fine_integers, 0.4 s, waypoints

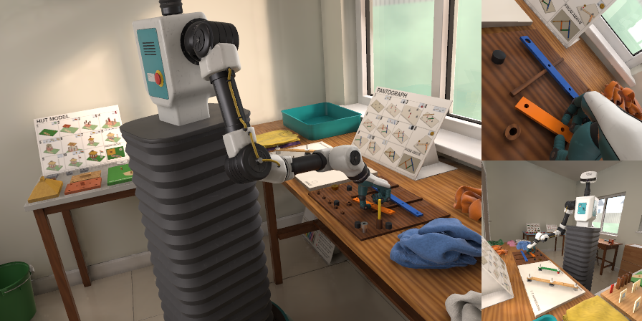R 376 -393 9, -3 -8 -100, 99 -16 -2, 8, tips 18 30 106, 18 62 108, 6 43 74, -10 40 66, -21 39 59. Base. Camera -581 -1132 634, 52 79 -34, 81 -58 -12
37567,-39276,911,23638,20036,-1111,770,1758,2969,10634,1786,6164,10825,596,4313,7383,-965,3989,6594,-2105,3937,5949,0,0,0

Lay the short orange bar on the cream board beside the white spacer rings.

37630,-39322,1745,23719,19918,-1109,0,1863,3780,10278,1995,5204,10367,602,4320,6860,-961,3986,6068,-2021,4044,5531,0,0,0
